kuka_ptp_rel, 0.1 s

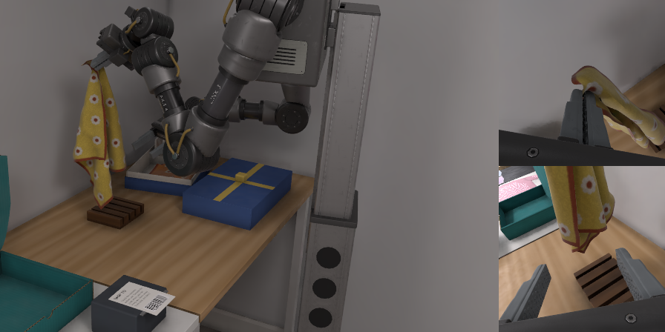R joints -10 3 1 105 -57 -24 7, 427 -67 959, 54 74 -40, 81 -59 0, 76. L joints 19 -3 -26 134 -17 -97 -23, 514 54 1217, 78 -27 -56, -62 -49 -62, 2. Torso joints 944. Base. Camera -98 1488 1560, 13 -92 -36, -98 -17 7

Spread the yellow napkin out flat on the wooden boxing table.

R: PTP_REL {A1 0.00, A2 -0.06, A3 -0.04, A4 -0.16, A5 0.10, A6 0.03, A7 -0.18}
L: GRIP(5.1)
